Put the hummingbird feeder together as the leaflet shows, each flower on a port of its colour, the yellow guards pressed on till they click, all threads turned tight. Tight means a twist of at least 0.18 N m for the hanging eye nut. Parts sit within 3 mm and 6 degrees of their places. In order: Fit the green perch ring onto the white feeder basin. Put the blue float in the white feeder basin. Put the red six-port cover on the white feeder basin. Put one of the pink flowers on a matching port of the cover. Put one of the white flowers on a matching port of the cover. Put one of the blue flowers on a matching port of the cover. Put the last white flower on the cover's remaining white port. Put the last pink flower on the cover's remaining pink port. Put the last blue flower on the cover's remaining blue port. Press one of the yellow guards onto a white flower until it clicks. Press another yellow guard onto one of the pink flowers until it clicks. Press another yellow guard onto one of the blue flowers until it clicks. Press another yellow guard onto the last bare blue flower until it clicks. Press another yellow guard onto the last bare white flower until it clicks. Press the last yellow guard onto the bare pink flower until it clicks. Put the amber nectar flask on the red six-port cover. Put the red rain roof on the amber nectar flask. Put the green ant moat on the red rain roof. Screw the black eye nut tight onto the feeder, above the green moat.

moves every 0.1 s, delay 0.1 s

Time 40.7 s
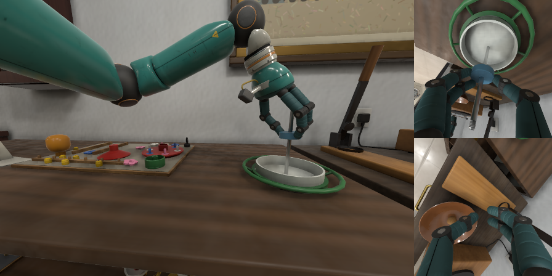C510 R629496322487592538446461575015t500483645i512516647m488516647e618442227 L547509327548587505466514593031t500525646i512473647m488480645e448483335 E531510

L500533499t500491497i500511497m500503499
L500526499t500492498i500510498m500502499
L500518499t500493498i500509498m500501499
L500513499i500510497e497504500
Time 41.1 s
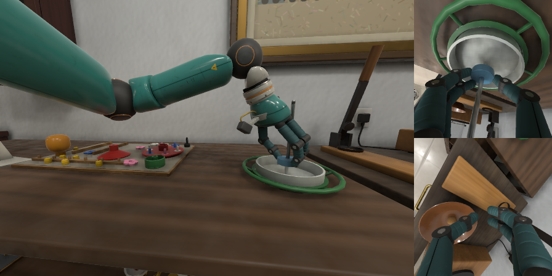C510 R629496322487592538446461575015t500483645i512516647m488516647e618442227 L547523327548587505466513593031t500525646i512474647m488480645e446491333 E531510

L500509500
L500506500t500491498i500511497m500502500
L500504500t500490497i500511497m500503499
L500503500t500489497i500512497
